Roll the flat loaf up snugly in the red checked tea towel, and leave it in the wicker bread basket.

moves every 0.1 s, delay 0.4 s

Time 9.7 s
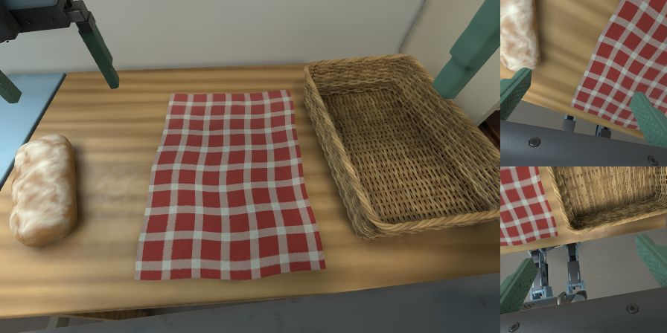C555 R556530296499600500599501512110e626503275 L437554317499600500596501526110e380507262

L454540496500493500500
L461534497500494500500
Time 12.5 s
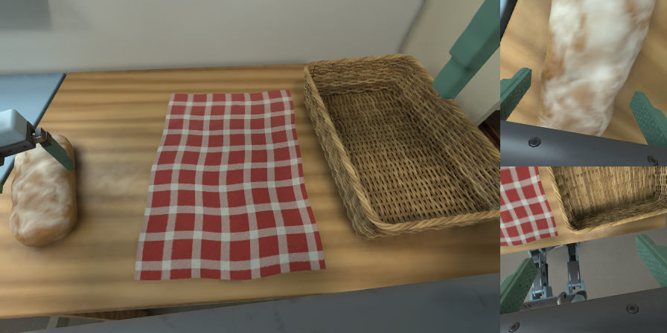C555 R556530296499600500599501512110e626503275 L402597312500600500590500543110e365527246

hold
hold
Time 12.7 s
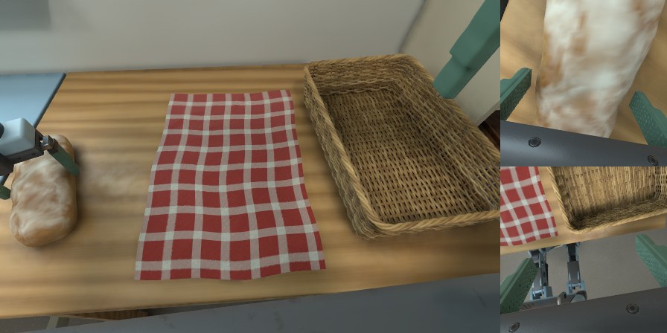C555 R556530296499600500599501512110e626503275 L402601312500600500590500543110e365528247

hold
L500500500501500500497
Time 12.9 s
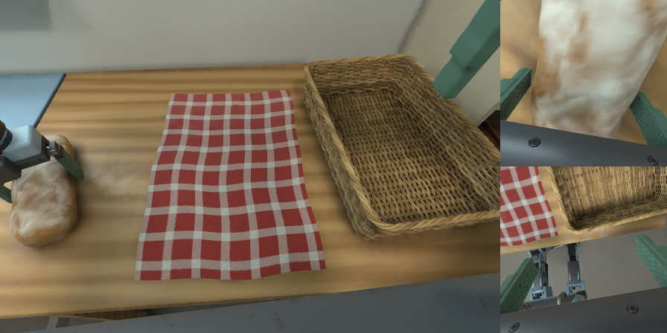C555 R556530296499600500599501512110e626503275 L402604312500600499590500543110e365529247

hold
L499500500500500500497
L499500500500500500497
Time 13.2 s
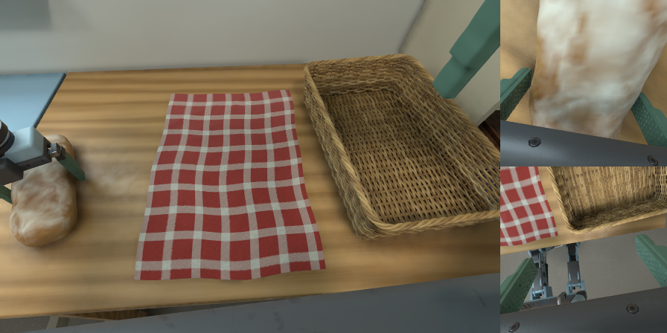C555 R556530296499600500599501512110e626503275 L402604312500600500590500543110e365529247

L500500500
L500500500500500500497
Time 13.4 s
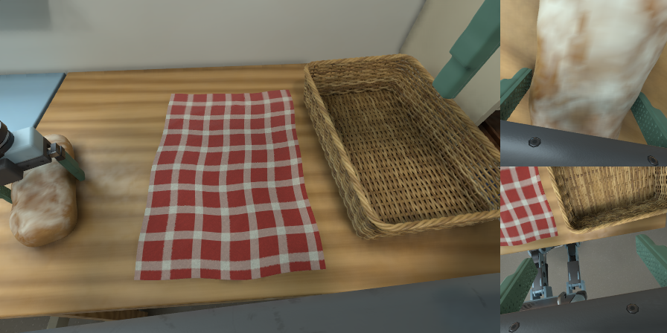C555 R556530296499600500599501512110e626503275 L402604312500600500590500543107e365530247

hold
L500500500500500500497
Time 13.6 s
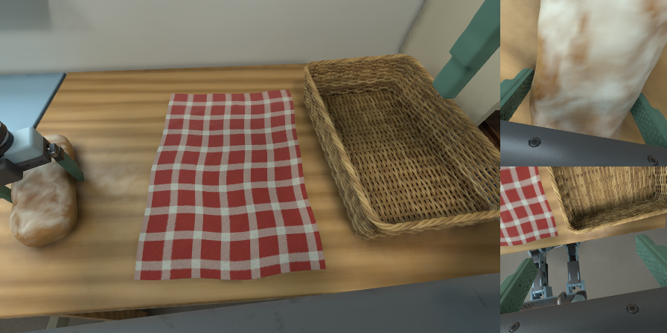C555 R556530296499600500599501512110e626503275 L402604312500600500590500543104e365530247

hold
L500500500500500500497
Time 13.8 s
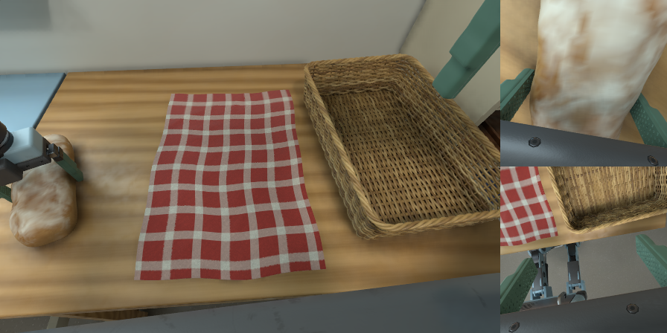C555 R556530296499600500599501512110e626503275 L402604312500600500590500543101e365530247

hold
L500500500500500500497
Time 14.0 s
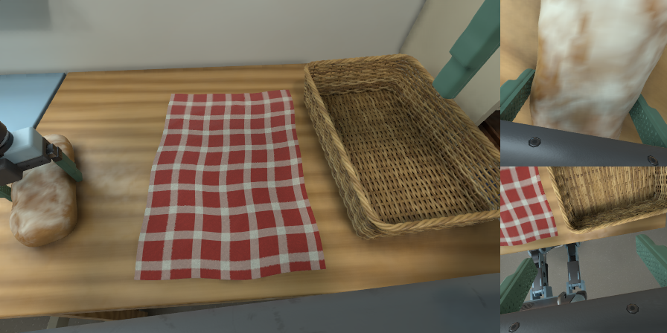C555 R556530296499600500599501512110e626503275 L402604312500600500590500543099e365530247

L500500500500500500497
L500500500500500500497
L501492500500500500497
L501479500500500500497
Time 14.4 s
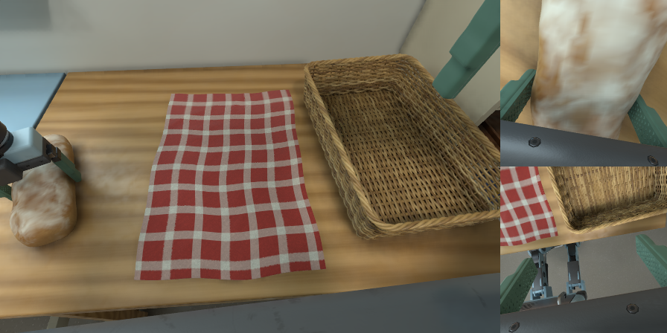C555 R556530296499600500599501512110e626503275 L402604312500600500590500543097e365530247

L511472503500496500497
L528475507499489500497e511486519
L544483512499484500497e518485531
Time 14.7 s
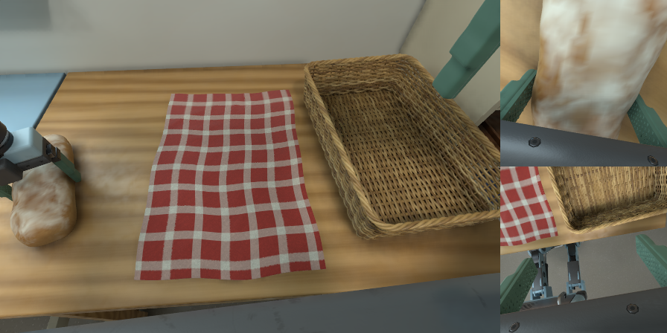C555 R556530296499600500599501512110e626503275 L402604312500600500590500543096e365529246

L554492515500480500497e524489538
L560498516500477500497e530493543
